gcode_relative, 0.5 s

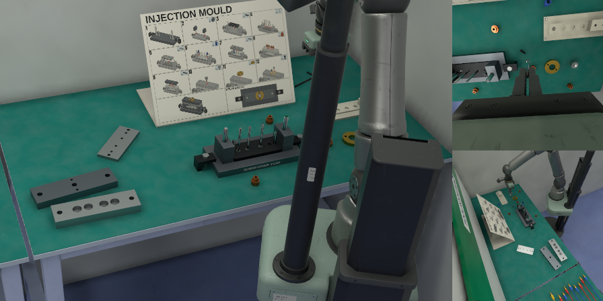R 510 117 187, 1 0 -100, 49 -87 1, 4. Base. Camera -1151 245 1173, 79 5 -61, 11 -99 7

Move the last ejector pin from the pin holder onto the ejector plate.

G91 G1 X-93.9 Y84.8 Z32.7 A0.0 B0.0 C0.0 S0.5
